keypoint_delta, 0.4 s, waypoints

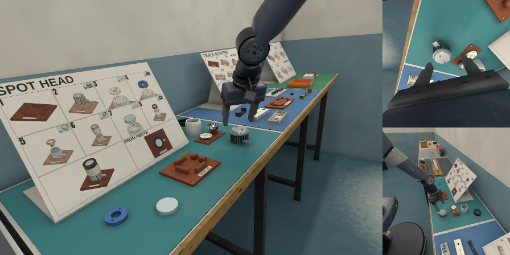R 123 222 637, -8 92 37, -98 0 -20, 71. Base. Camera 308, -3 35 94, 100 8 0

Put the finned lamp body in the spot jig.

R500500499523498490510498521 B500500500
